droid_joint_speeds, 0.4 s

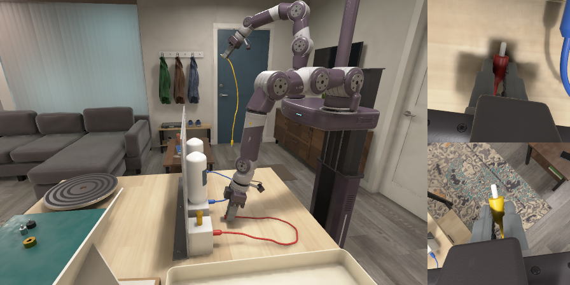R joints 43 -7 8 100 12 39 -18, 398 -464 632, 56 -35 -75, -53 -85 0, 15. L joints 15 88 -7 89 -58 -6 39, 500 289 17, 24 -3 -97, -7 -100 1, 15. Torso joints 926. Base. Camera 632 938 540, -10 -94 -33, -99 11 -1

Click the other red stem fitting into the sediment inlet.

[0.00, 0.00, 0.00, 0.00, 0.00, 0.00, 0.00, 1.00, -0.05, -0.36, -0.14, 0.46, -0.60, 0.01, 0.69, 1.00, 0.000, 0.000, 0.000, 0.000]
